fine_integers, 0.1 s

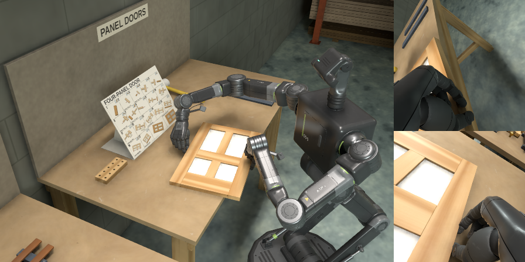R 513 -322 18, -17 14 -97, 63 78 0, 5, tips 12 35 124, 14 66 126, 6 44 74, -10 40 66, -22 40 59. L 272 -131 16, 18 -14 -97, 62 78 0, 2, tips 21 -32 125, 19 -55 124, 6 -43 74, -10 -40 66, -21 -39 60. Base. Camera 934 1035 1100, -27 -78 -57, -95 32 1
51327,-32172,1802,-9739,-27595,-1092,514,1190,3503,12405,1431,6646,12648,641,4387,7444,-976,4030,6608,-2158,3962,5920,27167,-13073,1574,9621,27632,-1118,245,2056,-3186,12489,1875,-5515,12376,619,-4347,7438,-994,-4004,6597,-2127,-3940,5977,0,0,0

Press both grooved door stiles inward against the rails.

49678,-30723,1613,-9435,-27494,-1139,399,1543,3353,12466,1544,5975,12524,636,4370,7473,-978,4032,6622,-2137,3967,5921,29030,-14276,1628,9374,27481,-1135,465,1368,-3300,12419,1581,-6279,12597,617,-4340,7440,-1026,-4004,6668,-2100,-3941,5993,5,-9,6
